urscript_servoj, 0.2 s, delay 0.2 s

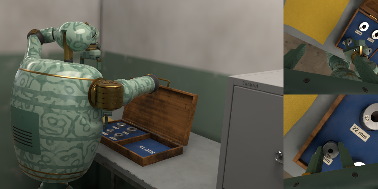R joints 100 0 -106 101 95 -81 94, 412 100 891, 24 16 -96, 58 -81 1, 33. L joints 144 45 -112 104 161 -115 93, 443 223 1162, 0 0 -100, 0 -100 0, 110. Torso joints 292. Base. Camera -869 -1065 1474, 79 56 -23, 59 -81 5
servoj([1.7486, -0.0076, -1.8434, 1.7626, 1.6509, -1.4166, 1.6451]) # right
rq_move(178) # right
servoj([2.5183, 0.7788, -1.9519, 1.8158, 2.8056, -2.0112, 1.6198]) # left
rq_move(0) # left
set_torso([0.292])
set_base([0.000, 0.000, 0.0000])

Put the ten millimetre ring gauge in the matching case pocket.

servoj([1.7252, -0.0127, -1.8577, 1.7505, 1.6208, -1.4042, 1.6438]) # right
rq_move(208) # right
servoj([2.5175, 0.7794, -1.9519, 1.8153, 2.8051, -2.0113, 1.6189]) # left
set_base([0.000, 0.000, 0.0001])
